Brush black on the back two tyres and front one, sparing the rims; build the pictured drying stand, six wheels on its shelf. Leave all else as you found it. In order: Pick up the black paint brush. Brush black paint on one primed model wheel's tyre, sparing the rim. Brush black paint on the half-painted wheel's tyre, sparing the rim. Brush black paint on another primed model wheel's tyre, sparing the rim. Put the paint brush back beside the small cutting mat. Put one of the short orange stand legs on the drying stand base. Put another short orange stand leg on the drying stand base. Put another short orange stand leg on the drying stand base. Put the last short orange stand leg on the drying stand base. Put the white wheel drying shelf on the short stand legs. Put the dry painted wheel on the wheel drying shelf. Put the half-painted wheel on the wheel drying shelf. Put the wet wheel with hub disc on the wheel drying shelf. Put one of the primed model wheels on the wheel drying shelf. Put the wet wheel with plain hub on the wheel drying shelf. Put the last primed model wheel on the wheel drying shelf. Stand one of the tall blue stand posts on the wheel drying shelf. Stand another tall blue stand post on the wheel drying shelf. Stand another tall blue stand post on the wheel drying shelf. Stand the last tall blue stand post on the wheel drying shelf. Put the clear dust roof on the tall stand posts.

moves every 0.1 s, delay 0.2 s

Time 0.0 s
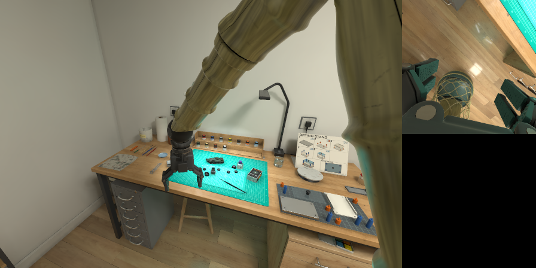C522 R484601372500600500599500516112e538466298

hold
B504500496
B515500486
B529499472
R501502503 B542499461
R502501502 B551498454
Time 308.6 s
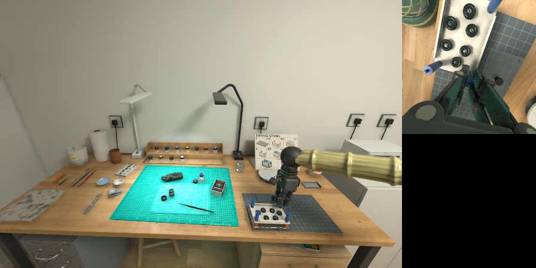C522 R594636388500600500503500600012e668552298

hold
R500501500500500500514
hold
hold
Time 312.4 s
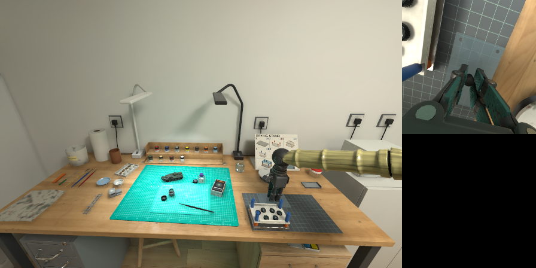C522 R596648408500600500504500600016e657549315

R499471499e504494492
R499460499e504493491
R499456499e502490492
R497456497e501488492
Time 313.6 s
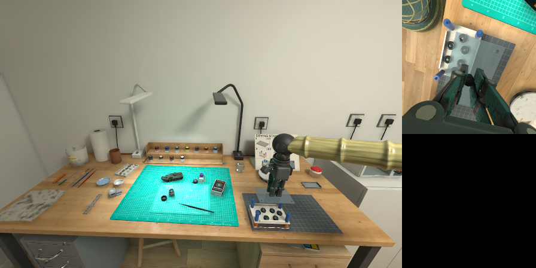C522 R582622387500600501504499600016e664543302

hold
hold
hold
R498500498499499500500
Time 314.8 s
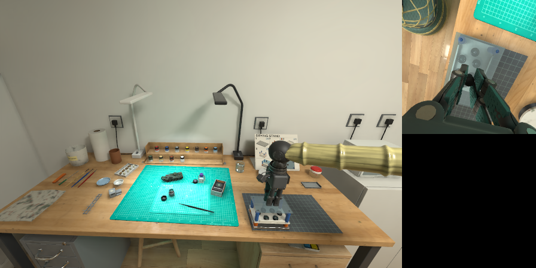C522 R577626380500600498503502600016e664544302

R499506500
hold
R500502499
hold
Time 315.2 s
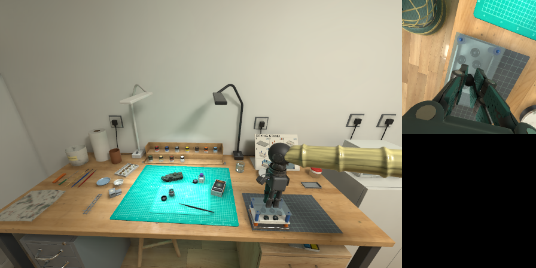C522 R577628380500600499503501600016e664544302

hold
R500502500499500500515
hold
hold
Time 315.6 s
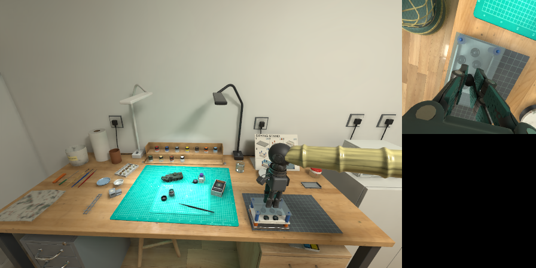C522 R577628380500600499503501600016e664544302

hold
R499498499
hold
hold
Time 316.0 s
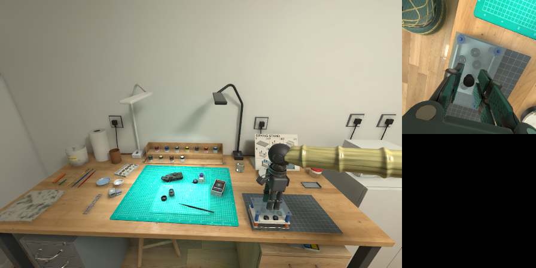C522 R577629380500600498503502600031e664544302

hold
R499487500500500499529
R499473500
R499462500500500500500e502494493
R499459500
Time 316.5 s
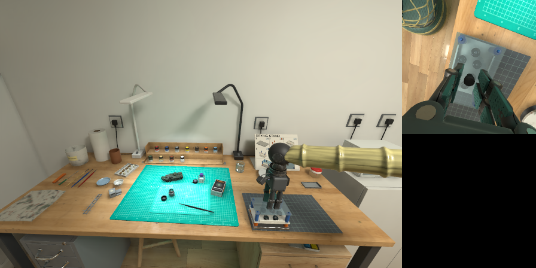C522 R577627380500600498503502600037e664543302

R500464500
R499471500
R499484500
hold
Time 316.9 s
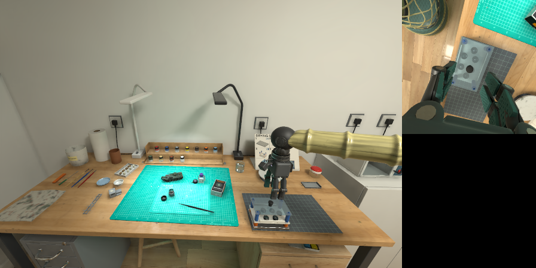C522 R577610380500600499503501600060e664540299

hold
hold
hold
hold
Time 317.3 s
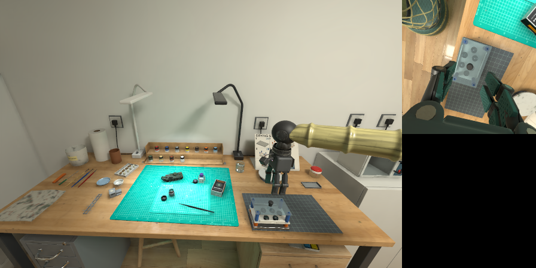C522 R577606380500600498503502600060e664538299

hold
hold
hold
hold
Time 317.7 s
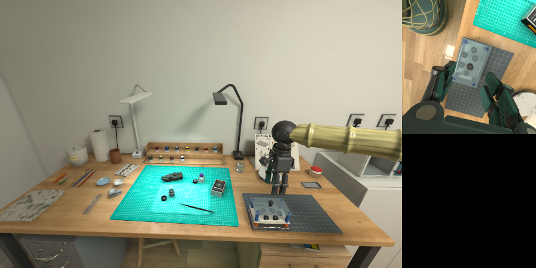C522 R577606380500600498503502600060e664538299

hold
hold
hold
hold
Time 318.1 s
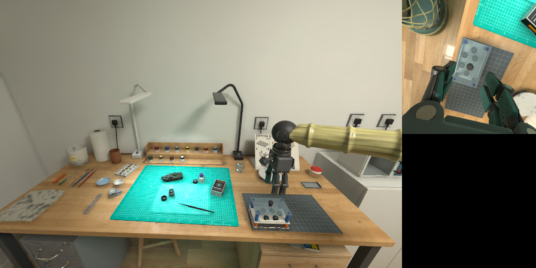C522 R577606380500600498503502600060e664538299

done
